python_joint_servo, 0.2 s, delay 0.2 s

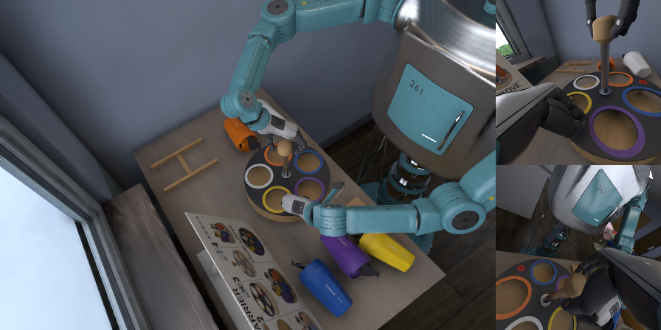R joints 90 34 -96 73 127 -88 -102, 447 -175 220, 0 1 -100, -74 67 1, 52, tips 15 13 124, 21 80 125, 4 80 125. L joints 44 1 -40 60 62 -64 -13, 479 -70 82, -37 -34 -87, -66 75 -1, 0, tips 14 -38 124, 21 -48 125, 5 -47 123. Torso joints 420. Base. Camera 768 298 1015, -21 -51 -83, -83 54 -12
right.servo_j([1.575, 0.602, -1.679, 1.282, 2.218, -1.544, -1.783])
right.gripper.move(0.052)
right.move_thumb(0.015, 0.013, 0.124)
right.move_index(0.021, 0.080, 0.125)
right.move_middle(0.004, 0.080, 0.125)
left.servo_j([0.759, 0.010, -0.691, 1.050, 1.088, -1.110, -0.234])
left.gripper.move(0.000)
left.move_thumb(0.014, -0.038, 0.124)
left.move_index(0.021, -0.048, 0.125)
left.move_middle(0.005, -0.047, 0.123)
torso.move(0.420)
base.move(0.000, 0.000, 0.000)

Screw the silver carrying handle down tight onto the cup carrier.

right.servo_j([1.617, 0.348, -1.765, 1.109, 2.052, -1.905, -2.459])
right.gripper.move(0.053)
right.move_middle(0.004, 0.081, 0.125)
left.servo_j([0.757, 0.010, -0.692, 1.042, 1.087, -1.109, -0.239])
left.move_thumb(0.014, -0.042, 0.123)
left.move_index(0.021, -0.049, 0.125)
left.move_middle(0.004, -0.049, 0.125)
base.move(0.000, 0.000, 0.001)
